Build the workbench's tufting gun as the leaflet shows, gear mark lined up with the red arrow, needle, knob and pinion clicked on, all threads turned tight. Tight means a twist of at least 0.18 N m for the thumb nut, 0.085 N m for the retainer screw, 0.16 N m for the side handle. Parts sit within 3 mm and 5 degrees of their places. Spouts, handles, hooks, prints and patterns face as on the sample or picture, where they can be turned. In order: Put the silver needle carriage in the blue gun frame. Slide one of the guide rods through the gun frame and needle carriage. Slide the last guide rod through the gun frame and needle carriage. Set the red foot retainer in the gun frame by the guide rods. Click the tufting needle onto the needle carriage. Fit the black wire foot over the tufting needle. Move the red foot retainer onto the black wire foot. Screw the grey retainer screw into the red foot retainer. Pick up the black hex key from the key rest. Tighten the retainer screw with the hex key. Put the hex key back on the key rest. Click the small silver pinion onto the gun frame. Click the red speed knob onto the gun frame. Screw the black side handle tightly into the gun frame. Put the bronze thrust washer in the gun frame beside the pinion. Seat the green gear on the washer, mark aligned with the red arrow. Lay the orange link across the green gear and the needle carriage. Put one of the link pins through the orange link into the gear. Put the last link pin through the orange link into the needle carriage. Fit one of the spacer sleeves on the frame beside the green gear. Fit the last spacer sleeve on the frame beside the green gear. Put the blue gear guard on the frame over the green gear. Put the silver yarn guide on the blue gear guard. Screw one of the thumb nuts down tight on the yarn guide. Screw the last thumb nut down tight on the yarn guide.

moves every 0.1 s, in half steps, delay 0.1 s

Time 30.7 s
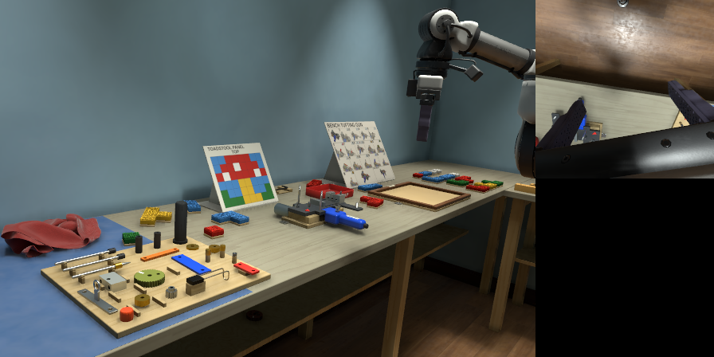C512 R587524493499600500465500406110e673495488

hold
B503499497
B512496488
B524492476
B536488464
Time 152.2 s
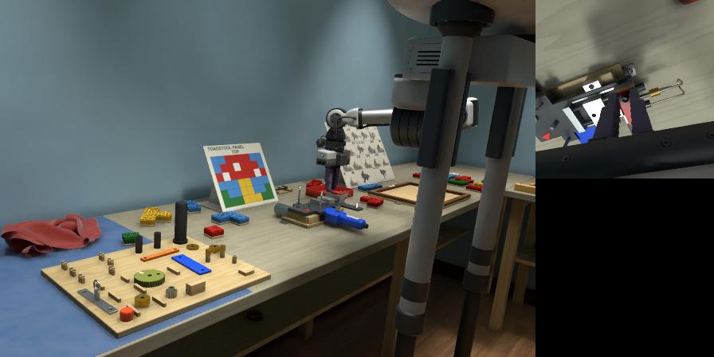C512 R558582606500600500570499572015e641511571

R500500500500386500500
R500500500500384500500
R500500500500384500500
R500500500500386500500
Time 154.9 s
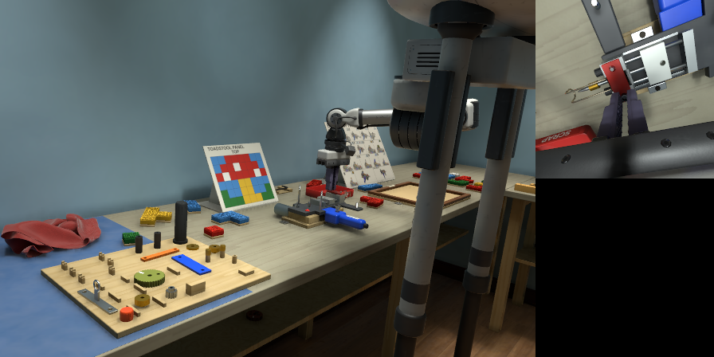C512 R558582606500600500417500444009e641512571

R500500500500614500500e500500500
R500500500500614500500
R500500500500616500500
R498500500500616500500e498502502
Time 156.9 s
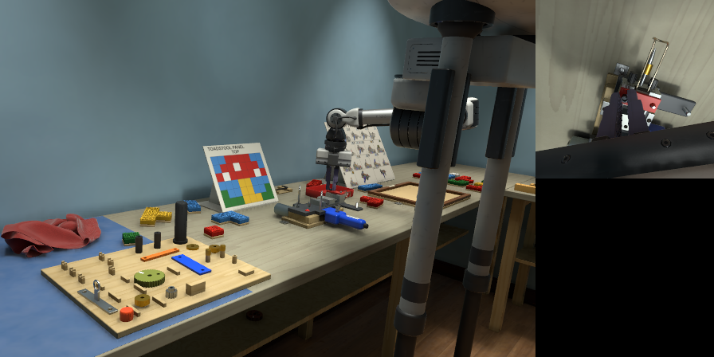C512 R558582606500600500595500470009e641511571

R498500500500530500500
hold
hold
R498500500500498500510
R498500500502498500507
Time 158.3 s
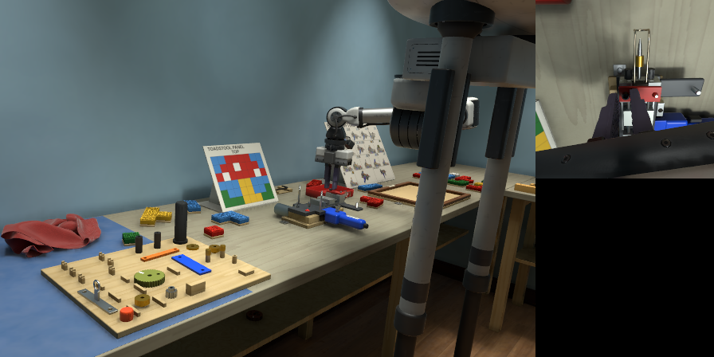C512 R558580606500600500586500449016e641511571

R489434520502502502500
R477444538503504503500
R468462554503506505500
R457484577505506507500
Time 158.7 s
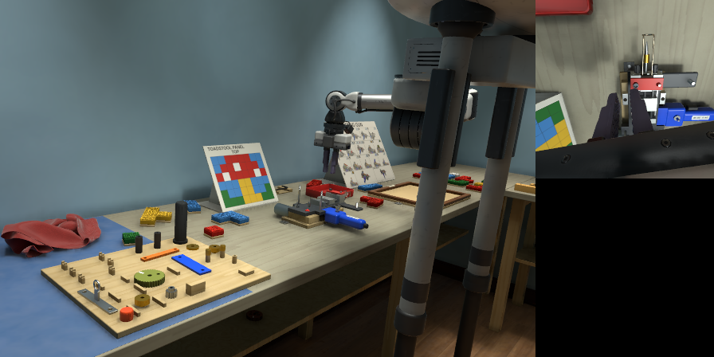C512 R555568612498600502585502448016e639505571

R450500589506508510500
R444508596508510512500
R444510598508510510500
R446510599508510510500
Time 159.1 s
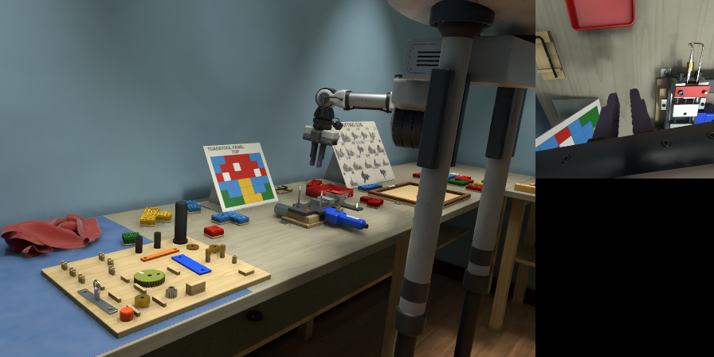C512 R545567630492600506581510443016e629506578

R446510599508510510500
R443510600510510510500
R444512598510510510500
R449518591510510508500
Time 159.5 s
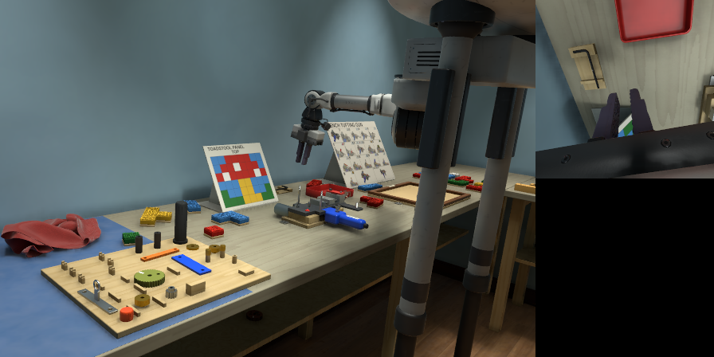C512 R534569650486598511576518438016e614510585

R456530580508508508500
R466548562507506506500
R478564544505504505500
R489570524
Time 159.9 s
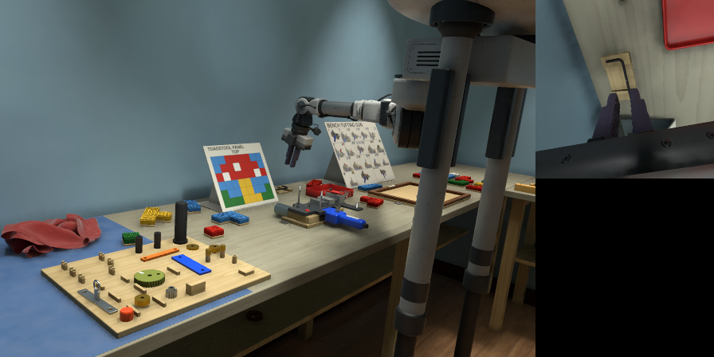C512 R526576665483597516572524435016e599515588

R496564509502502500500
R500546502
R502530500
hold
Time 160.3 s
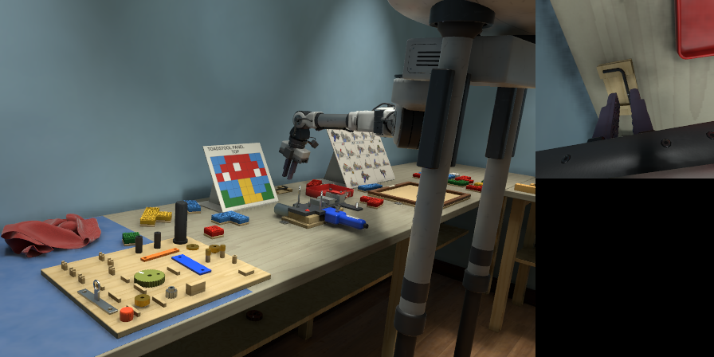C512 R525588667482597517572525435016e595522589

R500504500
hold
hold
R498520502
R493538505500498500500
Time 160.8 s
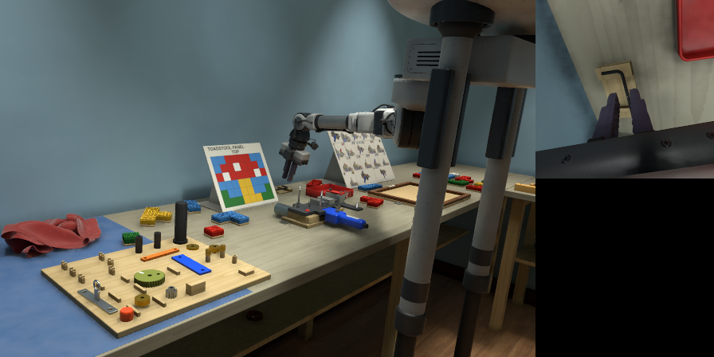C512 R525589667482597518571525435016e595523588

R490548506
R490542508
R492532507
R497522505
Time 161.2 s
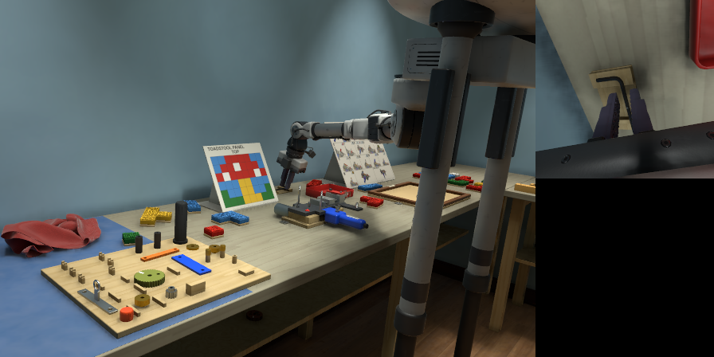C512 R523598668482597517572525435016e591527588

R498510502
R500504500
R500502500500500500484
hold
hold
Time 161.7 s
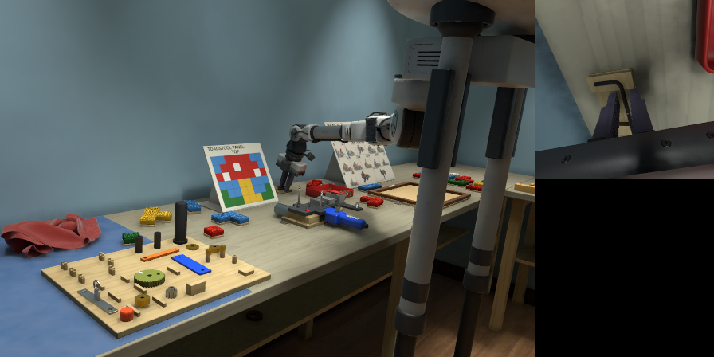C512 R523600669482597517572525435016e589529588

hold
hold
hold
hold
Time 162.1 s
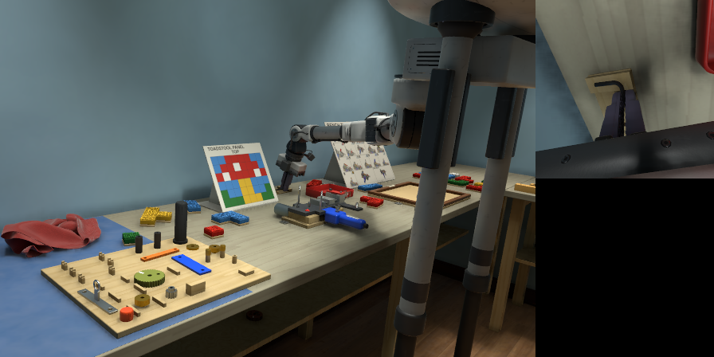C512 R523600669482597518572525435004e589529588

hold
R500478500
R500452500
R500420500
R500402498
R500402498500496500500
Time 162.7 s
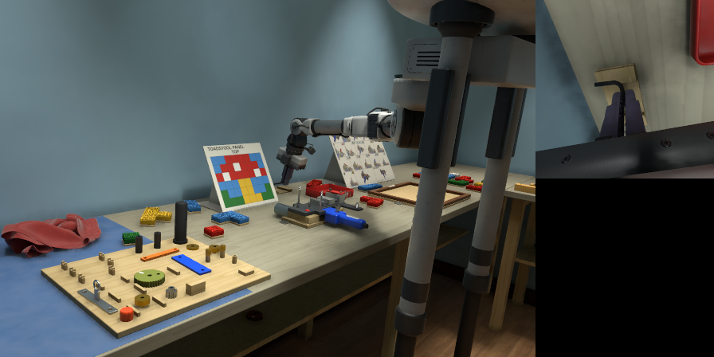C512 R523591669482597518572525435004e591524589

R503416495500492500500
R504438489498484500500
R507456485498476500500
R510474482498466498500
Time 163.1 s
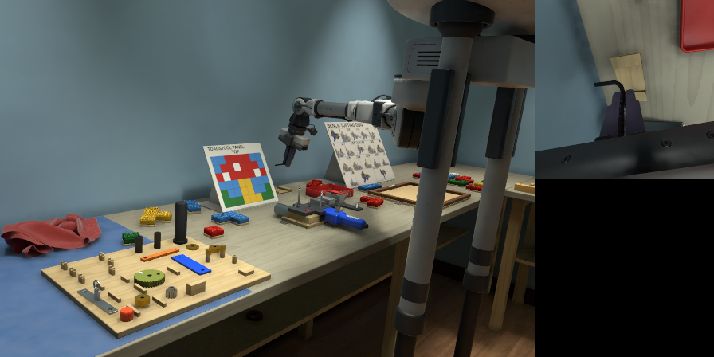C512 R524574668481597516576525439004e593515589

R513488476498462498500
R514496474498460498500
R514498474498458498500
R514498474498458498500
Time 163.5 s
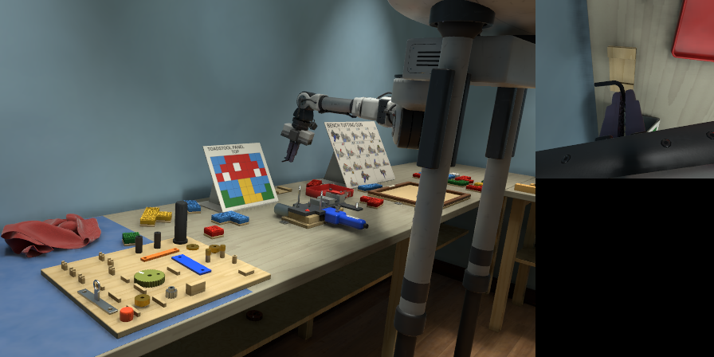C512 R526570663479597510589523460004e597514588

R514496474499458496500
R514496474499458496500
R515496477499460496500
R515496477498460498500
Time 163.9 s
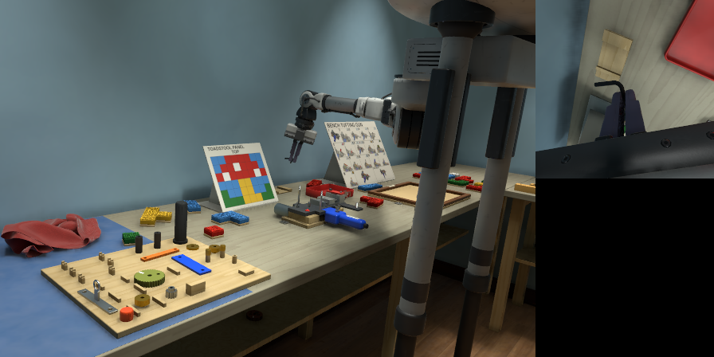C512 R529570658480598503597520488004e601514588

R516496475498458498500
R516496475501458496500
R516496475501460496500
R515496477501460496500
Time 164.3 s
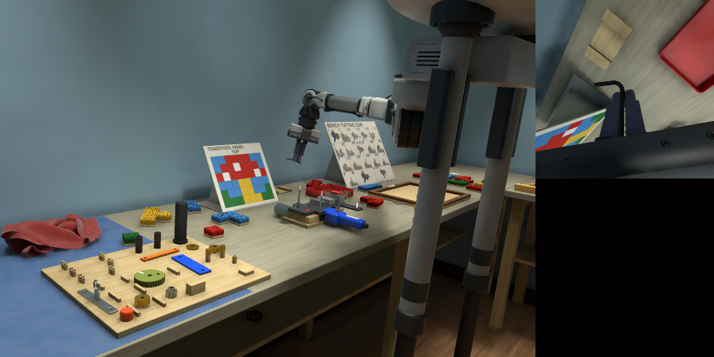C512 R532569653482598497597518517004e604514587

R515496477501458496500
R515496477500458498500e513508499
R516496475500458498500e515504497
R515498477500460498500e515498495
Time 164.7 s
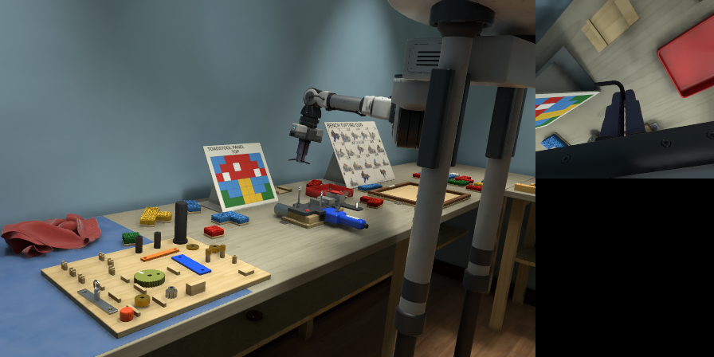C512 R535568648486599493588516545004e606514587

R515498477503460497500e515498497
R515494477503460497500
R515494477503458497500
R517500477500458498500
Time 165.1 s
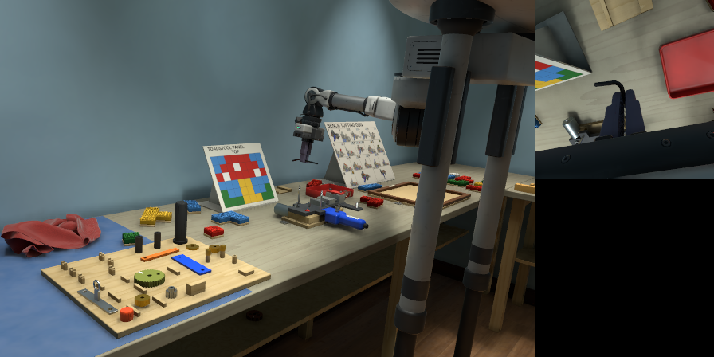C512 R538567643490599491572513568004e610513586

R515496479502458498500
R517494477502460498500
R517494477502460498500
R515496477502460498500
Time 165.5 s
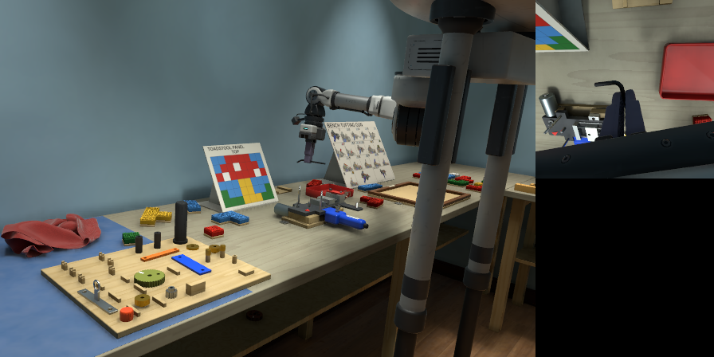C512 R541566638494599491549511587004e613513585

R515498479502458498500
R515496479502458498500
R515496479502458498500
R515496477504460499500
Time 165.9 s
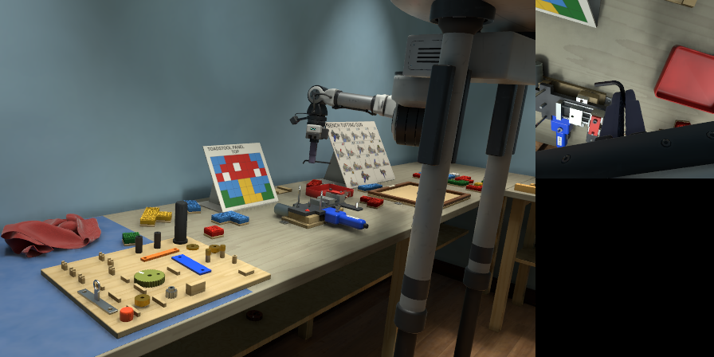C512 R544566634498600491522509597004e617512584

R515496477504460501500
R517496479504460501500
R515496479502458500500
R515496479502458500500
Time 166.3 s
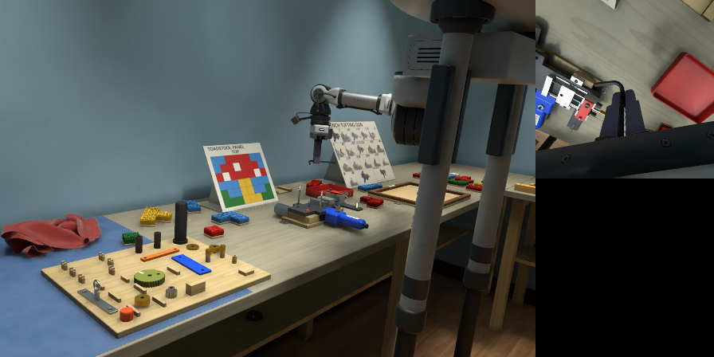C512 R548565629500600494493506600004e622511582

R513496478502458500500
R515496479504460501500
R515496479504460501500
R515496479504460501500
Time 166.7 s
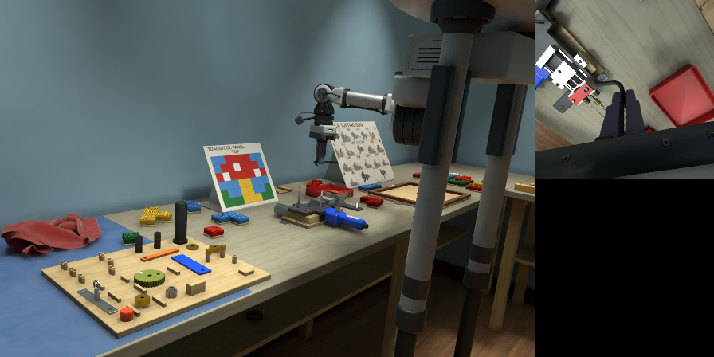C512 R550564625502600496464504593004e627511580

R512496480502460500500
R512500480502462502500
R512506482502464502500
R509522486502472502500
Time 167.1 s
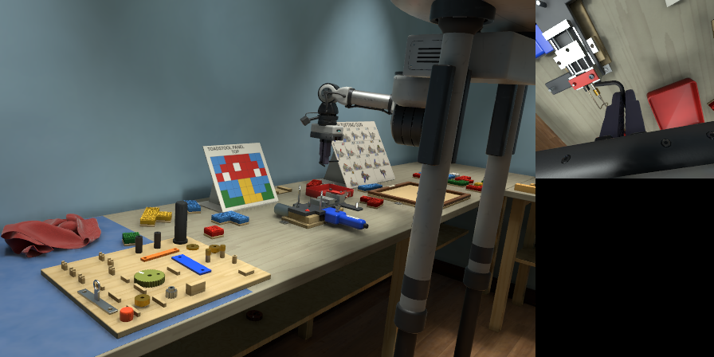C512 R553563621501600499439502579004e631511577

R506540489500480500500
R504558493500488500500
R503562497500492500500
R500550498
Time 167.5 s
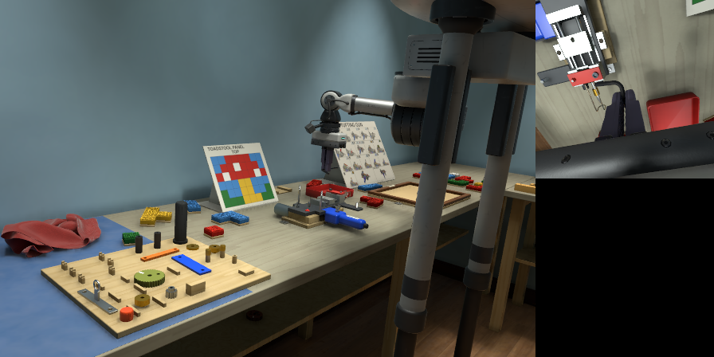C512 R555571618501600500427501569004e634515576

R500534500
R500516500
hold
hold
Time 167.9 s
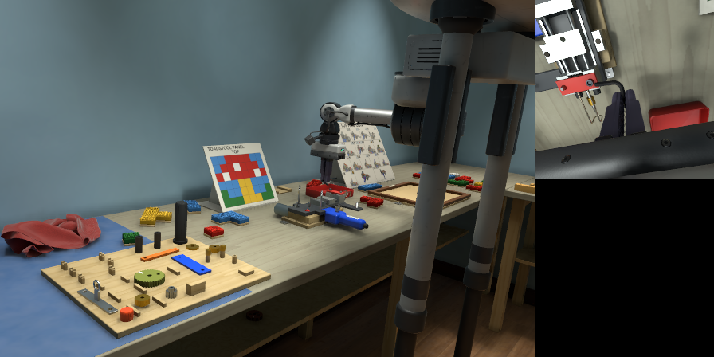C512 R555579618501600500426501567004e634518575

hold
R500516500
R500530500
R502530498
R505518497502500500500
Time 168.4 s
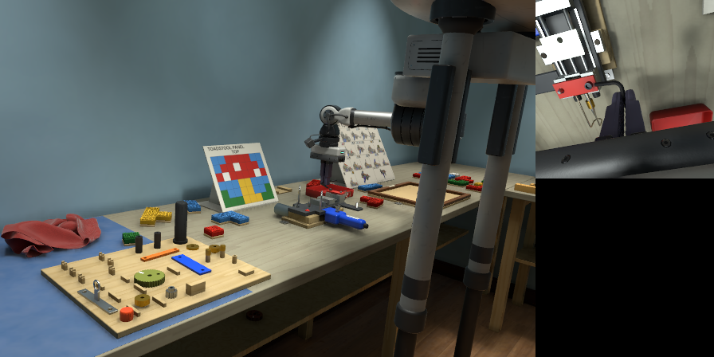C512 R555582618501600500426501567004e634520575

R510502492
R513490488
R516482485e516498491
R520480482
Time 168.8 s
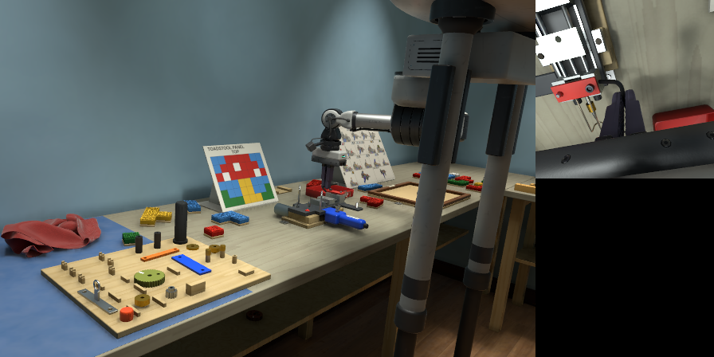C512 R556583617500600501426499568004e637521574

R518474483
R510462492
R508462493
R508464492
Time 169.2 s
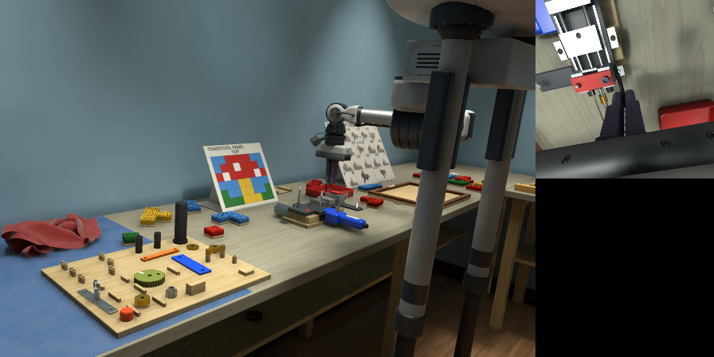C512 R559577614500600501426500567004e639519572

R516476481
R525490471
R525498471
R517498479
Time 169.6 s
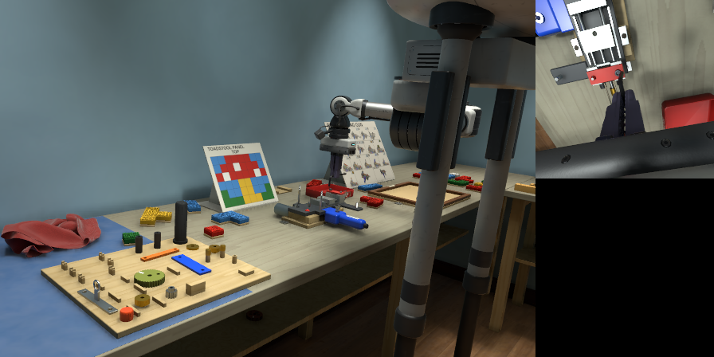C512 R562572611500600501426500568004e643516569

R508500490
hold
hold
hold
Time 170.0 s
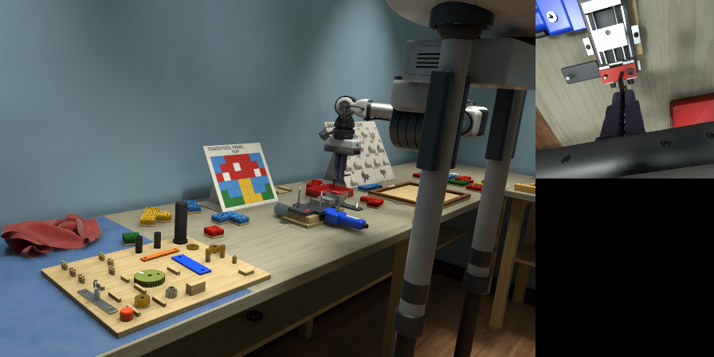C512 R564572608500600500426500568004e646516567

R494500509497500497500
R490500516495500493500
R488500516495500493500
R493502513497500493500
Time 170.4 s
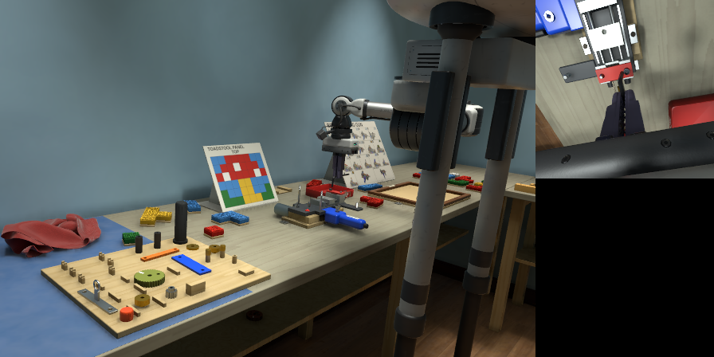C512 R563572610503600498426504567004e643515569

R496508507
R499512504
R498512500
R500508500
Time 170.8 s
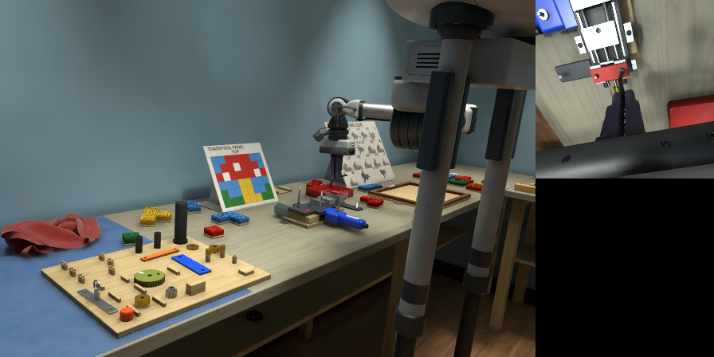C512 R562574611505600497426506567004e640515572

R500506500
hold
hold
R500504498
R500506498500504500500
